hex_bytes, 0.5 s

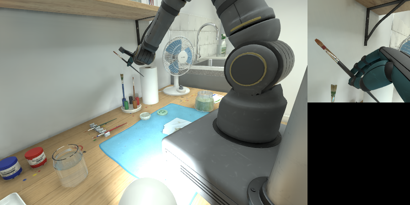R -131 89 747, -63 57 52, 30 -44 85, 4, tips 13 31 104, 20 48 105, 6 48 105. Base. Camera 1128, -2 39 92, 100 6 0

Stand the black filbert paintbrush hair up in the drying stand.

802A22A3083DBBEA68FFF800800800800800800800800800800800800
